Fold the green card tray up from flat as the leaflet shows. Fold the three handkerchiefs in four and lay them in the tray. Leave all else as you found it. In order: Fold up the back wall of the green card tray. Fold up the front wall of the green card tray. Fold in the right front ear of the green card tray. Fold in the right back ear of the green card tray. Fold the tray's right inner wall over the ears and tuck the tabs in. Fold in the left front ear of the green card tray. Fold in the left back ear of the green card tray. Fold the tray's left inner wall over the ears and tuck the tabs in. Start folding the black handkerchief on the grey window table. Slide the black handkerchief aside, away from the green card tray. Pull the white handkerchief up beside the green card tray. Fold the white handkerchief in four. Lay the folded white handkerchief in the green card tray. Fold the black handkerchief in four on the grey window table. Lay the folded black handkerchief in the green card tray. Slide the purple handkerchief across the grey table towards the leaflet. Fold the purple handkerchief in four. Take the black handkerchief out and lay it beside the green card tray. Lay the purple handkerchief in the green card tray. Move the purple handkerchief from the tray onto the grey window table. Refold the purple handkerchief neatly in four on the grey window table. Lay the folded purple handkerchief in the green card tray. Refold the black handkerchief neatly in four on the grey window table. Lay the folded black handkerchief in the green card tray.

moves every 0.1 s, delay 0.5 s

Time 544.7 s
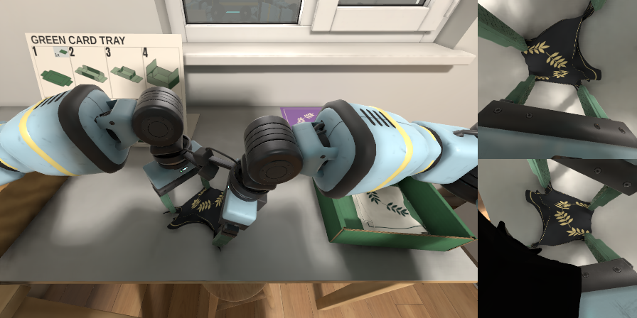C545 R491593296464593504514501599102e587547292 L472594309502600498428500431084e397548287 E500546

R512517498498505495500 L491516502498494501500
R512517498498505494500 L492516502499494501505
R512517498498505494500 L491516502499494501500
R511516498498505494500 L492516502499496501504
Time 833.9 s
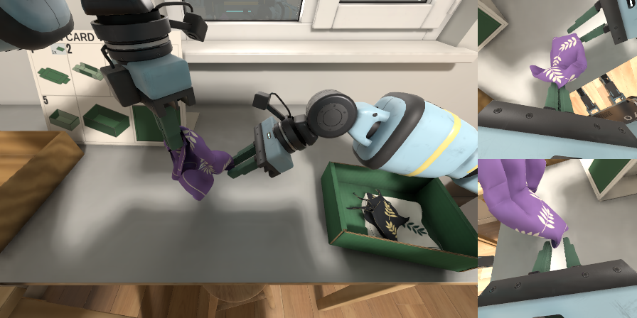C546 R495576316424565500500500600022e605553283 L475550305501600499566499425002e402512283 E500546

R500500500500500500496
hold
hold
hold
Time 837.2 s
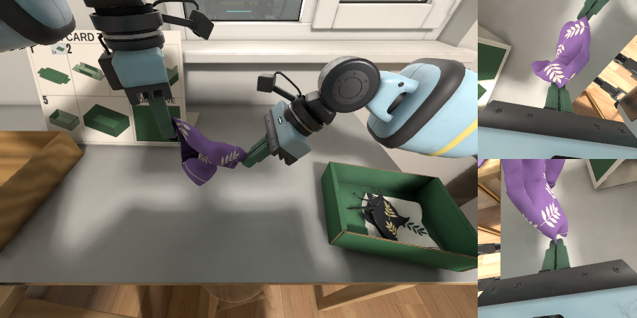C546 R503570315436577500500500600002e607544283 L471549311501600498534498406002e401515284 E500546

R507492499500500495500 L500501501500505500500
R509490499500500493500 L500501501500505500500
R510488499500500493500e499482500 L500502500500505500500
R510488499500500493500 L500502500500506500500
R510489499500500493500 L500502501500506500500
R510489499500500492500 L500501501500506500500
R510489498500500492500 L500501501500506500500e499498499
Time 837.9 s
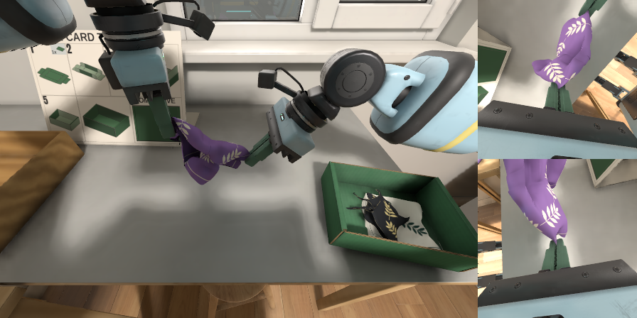C546 R505569315439580500500500600002e606542283 L471549311500600498530498405002e401515284 E500546

R510488498500500493500 L500501501501506500500
R510489499500500493500 L500501500501506500500
R510489499500500493500 L500502501500506500500
R510488499499500493500 L500502501500505500500
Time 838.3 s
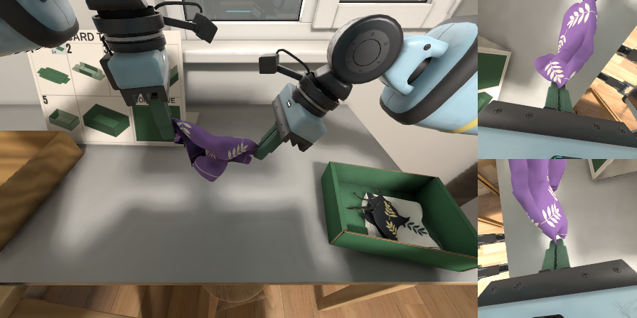C546 R509564314447585500500500600002e606535283 L471550311500600498523498403002e402516284 E500546

R510488499500500493500 L500502501500505500500
R510489498500500492500 L500501500500506500500
R510489498500500493500 L500501500500506500500
R508490499500500494500 L500501501500505500500
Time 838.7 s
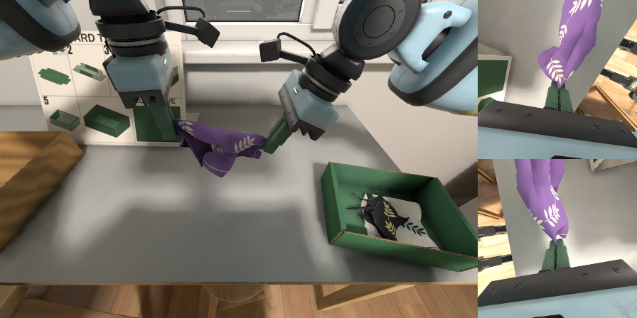C546 R514559314458591500500500600002e605529283 L471551312500600499513499401002e401516284 E500546

R506493500500500496500 L500501501500503500500
hold
R501499500500500499500 L500500500500501500500
hold
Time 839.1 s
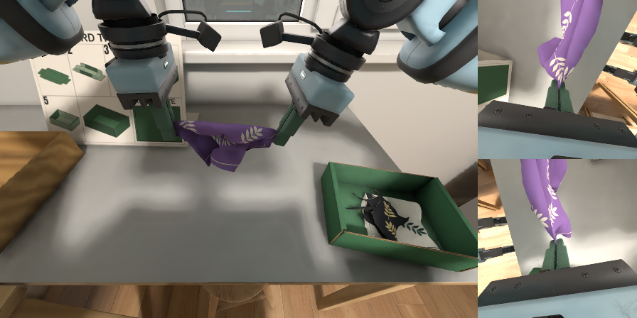C546 R518554313468595500500500600002e603524283 L471552312500600499505499400002e402517285 E500546

hold
hold
hold
hold
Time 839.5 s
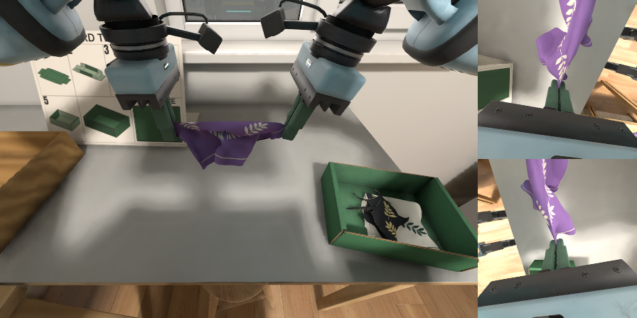C546 R521551313474597500500500600002e602521282 L471552313500600499500499400002e402517285 E500546

hold
R500500500500500499500 L499500500
R501500500500500498500
R502500500500500496500 L498500500
R502500500500500495500
R502500500500500494500 L498500500
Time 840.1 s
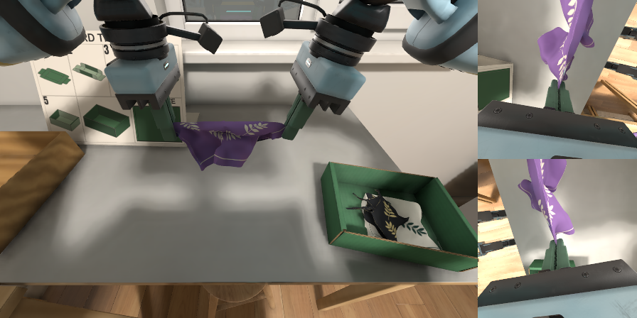C546 R521551313475597500500500600002e602521283 L471552313500600499499499400002e402517285 E500546

R503500500500500494500
R503500500500500494500 L498500500
R502500500500500494500
R502500500500500495500 L499500500
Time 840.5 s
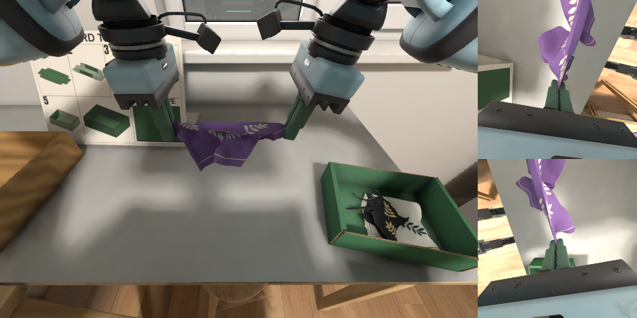C546 R521551313478597500500500600002e601520283 L470552313500600499499499400002e401517285 E500546

R502500500500500497500 L499500500
hold
hold
hold
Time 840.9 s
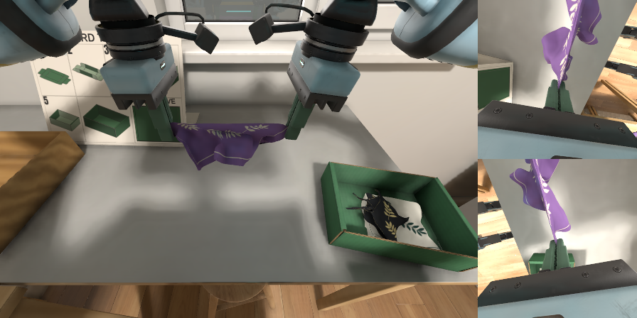C546 R522551313487599500500500600002e598518284 L470552313500600499499499400002e401518285 E500546

hold
hold
R500501494500500499500 L500501494
R500502488500500498500e502495497 L501502488
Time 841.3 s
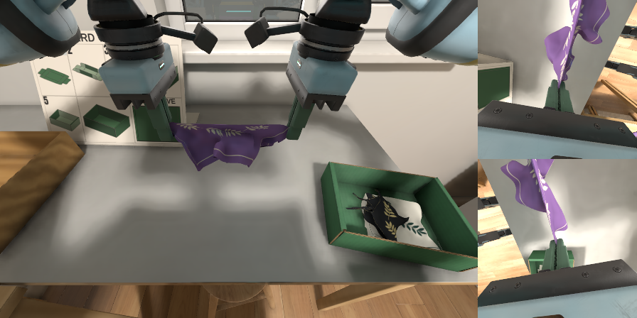C546 R523551313491600500500500600002e596517284 L469552313500600499499499400002e401518284 E500546

R501503482500501497500 L503504481
R502504477500500497500 L503505477e496498497
R502505475500500497500 L503505475e494497496
R501505474500500497500 L504505474e495499497
R501507475499500497500 L504507475e496501498
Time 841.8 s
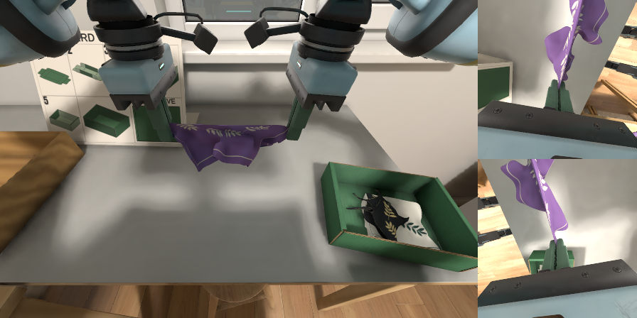C546 R523551312491600500500500600002e596517284 L469552312500600499499499400002e400518284 E500546

R501509477499500497500 L502509477499500500500e496501498
R500512478 L502511478
R500513479 L501513479
R500512483 L501513484
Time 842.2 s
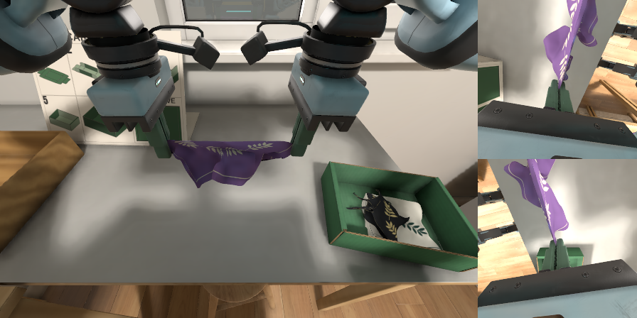C546 R523553302496600500500500600002e598515282 L470554302500600499499499400002e398517283 E500546

R500509489 L501510489
R500505495 L500505494
hold
L500500500
